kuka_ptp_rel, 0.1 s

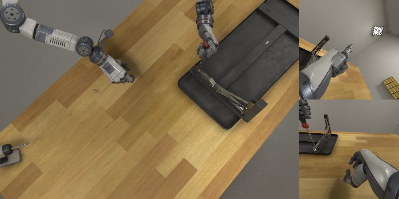R joints 79 1 -107 75 -129 24 -94, 449 224 101, -19 52 -83, 90 44 7, 9, tips 18 30 106, 18 64 108, 6 43 74, -10 40 66, -22 39 59. L joints 22 97 -61 85 71 41 112, 475 467 263, 73 -68 -3, -68 -73 -2, 0, tips 66 -95 80, 22 -36 65, 5 -33 66, -12 -32 66, -28 -38 70. Torso joints 690. Camera 956 315 1205, -33 -2 -94, 4 100 -3

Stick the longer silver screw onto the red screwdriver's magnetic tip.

R: GRIP(9.6)
L: PTP_REL {A1 -0.30, A2 -0.52, A3 0.68, A4 -1.60, A5 -3.79, A6 1.12, A7 3.21}
